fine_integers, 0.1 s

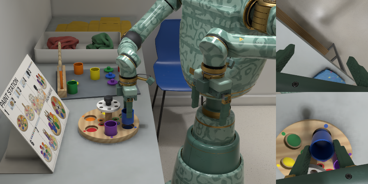R 444 -29 91, 1 0 -100, 35 94 1, 46. L 410 370 272, 1 0 -100, 0 100 0, 110. Base. Camera 1136 1109 843, -49 -75 -45, -84 54 1
44410,-2925,9092,5552,30848,63,4641,40973,37005,27179,5,31327,-47,11000,0,0,0

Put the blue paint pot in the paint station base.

44342,-2937,7848,5531,30735,8,4142,40963,36980,27191,4,31327,-43,11000,10,-7,0
